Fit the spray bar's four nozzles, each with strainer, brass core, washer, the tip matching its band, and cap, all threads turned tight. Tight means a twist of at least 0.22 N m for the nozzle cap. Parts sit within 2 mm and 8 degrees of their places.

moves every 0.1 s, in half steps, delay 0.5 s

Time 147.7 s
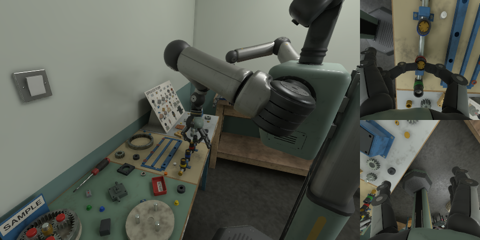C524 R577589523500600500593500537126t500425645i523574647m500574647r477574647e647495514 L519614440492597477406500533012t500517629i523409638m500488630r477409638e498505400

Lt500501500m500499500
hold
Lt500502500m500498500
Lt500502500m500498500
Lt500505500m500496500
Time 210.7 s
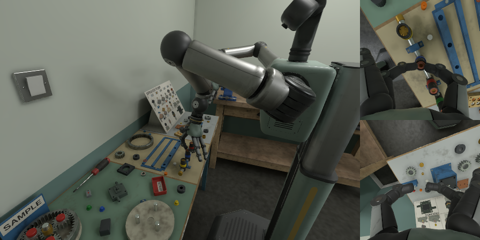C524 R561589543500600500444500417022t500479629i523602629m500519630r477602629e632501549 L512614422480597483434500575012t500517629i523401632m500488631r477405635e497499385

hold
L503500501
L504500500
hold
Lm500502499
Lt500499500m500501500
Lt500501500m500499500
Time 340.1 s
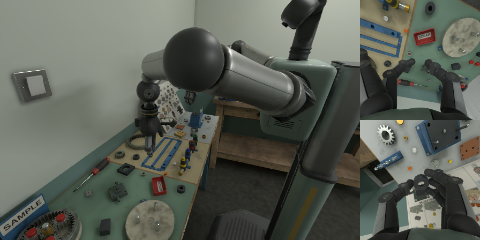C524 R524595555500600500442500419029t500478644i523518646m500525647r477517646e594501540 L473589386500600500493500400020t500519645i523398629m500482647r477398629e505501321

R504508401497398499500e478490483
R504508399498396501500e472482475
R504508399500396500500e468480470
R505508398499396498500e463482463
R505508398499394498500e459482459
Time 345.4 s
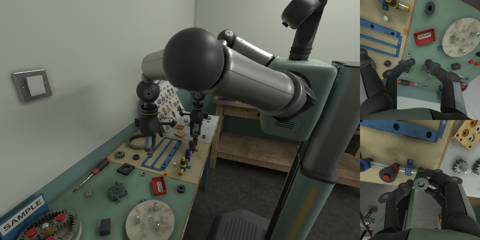C524 R524611457500600500507500600029t500478644i523516646m500525647r477516646e563489500 L473589386500600500493500400020t500519645i523398629m500482647r477398629e505501322

R504496500
hold
R503496501
hold
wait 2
R503502501t500506499m500488497
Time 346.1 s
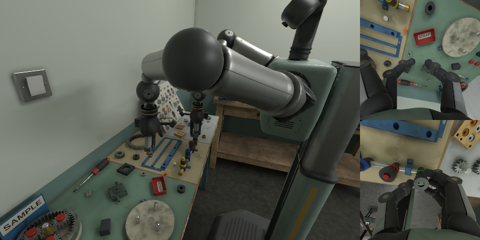C524 R524611457500600500507500600029t500478644i523516646m500525647r477516646e563489500 L473589386500600500493500400020t500519645i523398629m500482647r477398629e505501322

R503506501
R504506500
R504506500
R503506501
R503498501
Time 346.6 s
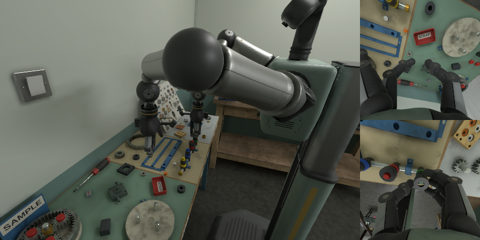C524 R524610457500600500507500600029t500478644i523516646m500525647r477516646e563489500 L473589386500600500493500400020t500519645i523398629m500482647r477398629e505501321

hold
hold
hold
hold
hold
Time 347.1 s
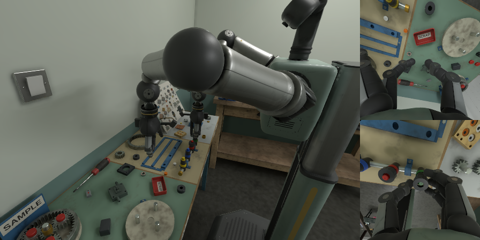C524 R524611457500600500507500600029t500477645i523516646m500524646r477516646e563490500 L473589386500600500493500400020t500519645i523398629m500482647r477398629e505501322

R503498501
R503496501
hold
Rm500490498
hold
R500498500
Rt500506498m500490497
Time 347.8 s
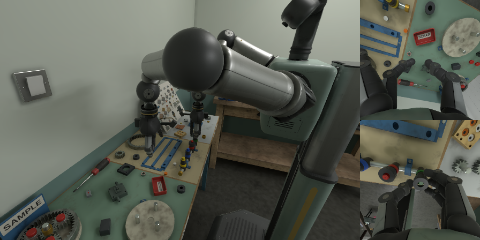C524 R524611457500600500507500600029t500477645i523516646m500524647r477516646e563489500 L473589386500600500493500400020t500519645i523398629m500482647r477398629e505501322

R503498501i500501500m500491497
Rt500505498r500501500
R503502501
R503506501t500506498
R504506500t500507498i500499500m500490498r500499500
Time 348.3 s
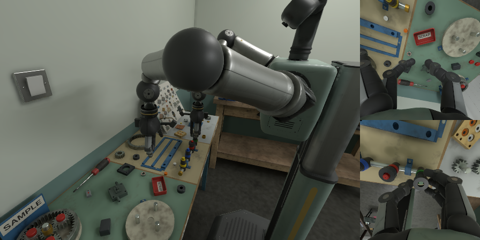C524 R524611457500600500507500600029t500478645i523516646m500525647r477516646e563489500 L473589386500600500493500400020t500519645i523398629m500482647r477398629e505501321

R504504500t500508498
R503506501
R503508501m500490498
hold
R503498501
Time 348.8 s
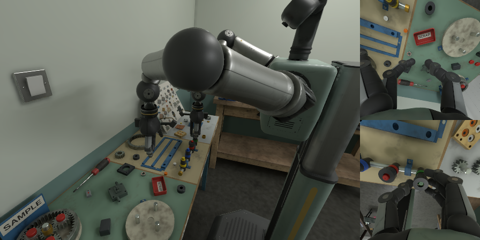C524 R524611457500600500507500600029t500477645i523517646m500524646r477517646e563490500 L473589386500600500493500400020t500519645i523398629m500482647r477398629e505501321

hold
hold
hold
hold
hold
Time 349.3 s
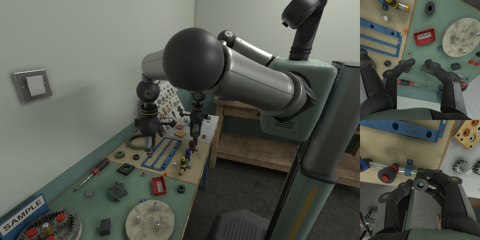C524 R524612457500600500507500600029t500478645i523516646m500524646r477516646e562490500 L473589386500600500493500400020t500519645i523398629m500482647r477398629e505501322

hold
hold
R501498502
R500498500t500505498i500501500r500501500
R502500499
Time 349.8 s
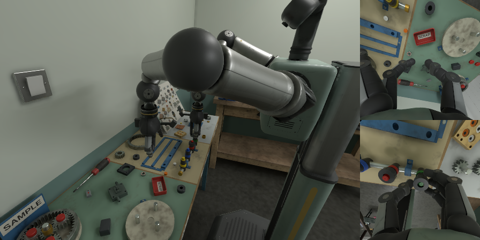C524 R524611457500600500507500600029t500478645i523516646m500525647r477516646e563490500 L473589386500600500493500400020t500519645i523398629m500482647r477398629e505501322

R504502498
R506502498t500506498
Ri500499500r500499500
R507500497
R508500499t500506499m500488497
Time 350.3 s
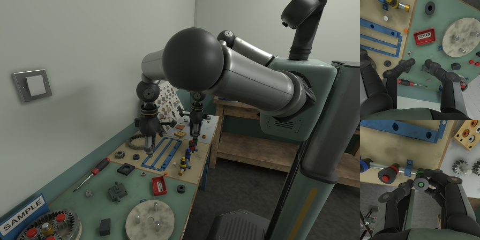C524 R524612457500600500507500600029t500478645i523517646m500525647r477516646e562490500 L473589386500600500493500400020t500519645i523398629m500482647r477398629e505501321

hold
R507502501
Rt500505499m500490497
R507500501
R505500502t500504499i500501500m500491498r500501500
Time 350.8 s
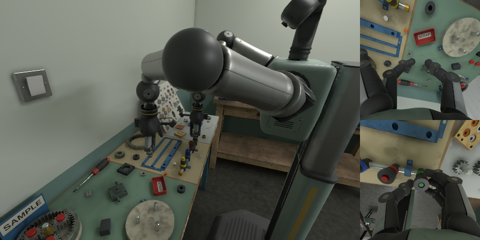C524 R524612457500600500507500600029t500479644i523516646m500525647r477516646e562490500 L473589386500600500493500400020t500519645i523398629m500482647r477398629e505501321

R503500503t500503499r500502500
Ri500502500m500492498
R504502500m500491498
R506502498t500505498i500501500m500490497r500499500
Rt500507498i500499500m500489497
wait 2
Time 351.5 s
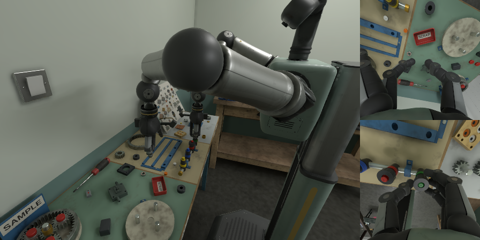C524 R524612457500600500507500600029t500478645i523517646m500525647r477517646e562491501 L473589386500600500493500400020t500519645i523398629m500482647r477398629e505501321

R504498500
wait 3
R506500500
R506502500
R504504500
R504504500
hold
hold
R504504500500514500500
R504504500500530500500
R504502500500552500500
R503502501500570500500
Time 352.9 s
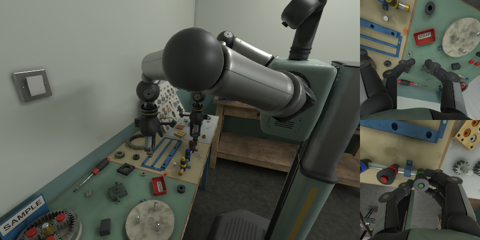C524 R524613457500600500507500600028t500479645i523517645m500525647r477516646e562491500 L473589386500600500493500400020t500519645i523398629m500482647r477398629e505501321

R503504501500586500500
R503502501500598500500
R503502501498602501500e499526518
R503504501499604503500
R504502500501602502500
